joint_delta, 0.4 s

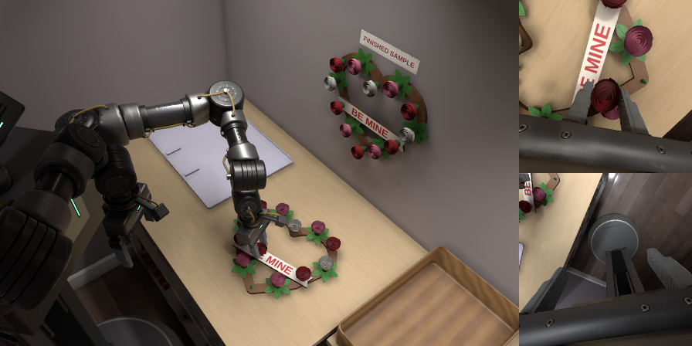R joints 135 0 -87 116 -69 41 -144, 316 21 418, 0 0 -100, 0 -100 0, 110. L joints 87 39 -102 107 -71 -14 140, 523 254 105, 16 -5 -99, -28 -96 0, 35. Torso joints 776. Base. Camera 700 -454 1190, -16 67 -72, 98 22 -2

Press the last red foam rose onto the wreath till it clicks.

R503500501497499503498500 L483405504496494479550498 T498
